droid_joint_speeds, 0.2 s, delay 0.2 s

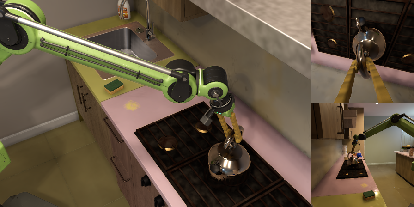R joints 68 53 112 4 69 -54, 438 -942 235, 18 -31 -93, 28 93 -26, 18. Torso joints 334. Camera -350 -1025 1069, 67 32 -67, 42 -91 -1

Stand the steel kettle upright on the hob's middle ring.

[0.00, 0.01, 0.01, 0.00, 0.00, 0.00, 1.00, 0.000]
